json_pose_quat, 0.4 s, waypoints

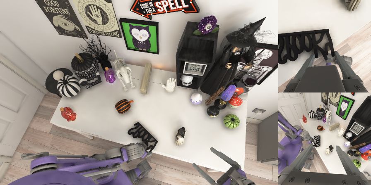R 363 -59 471, -12 76 -64, 99 14 -2, 80. L 194 156 14, 28 7 -96, 25 -97 0, 67. Camera 190 -41 1213, 12 42 -90, 87 -49 -11
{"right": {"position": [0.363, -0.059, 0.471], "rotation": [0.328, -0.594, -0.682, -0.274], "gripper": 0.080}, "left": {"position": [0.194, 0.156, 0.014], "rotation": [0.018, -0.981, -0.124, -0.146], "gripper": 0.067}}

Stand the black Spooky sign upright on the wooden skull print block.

{"left": {"position": [0.204, 0.166, 0.019], "rotation": [0.013, -0.985, -0.091, -0.146], "gripper": 0.057}}
